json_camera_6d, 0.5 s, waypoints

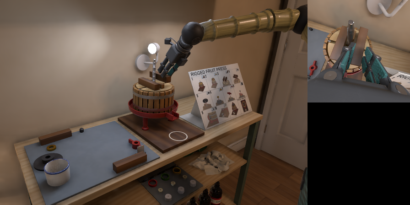R 56 -146 1034, -41 52 75, 79 -21 58, 29. Camera 1274, 3 -93 -37
{"arm": {"position": [0.056, -0.146, 1.034], "rotation": [-0.457, -0.827, 0.327, 0.789, -0.208, 0.578], "gripper": 0.029}}

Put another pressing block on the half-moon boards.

{"arm": {"position": [0.052, -0.124, 1.044], "rotation": [-0.457, -0.827, 0.328, 0.789, -0.207, 0.578], "gripper": 0.019}}
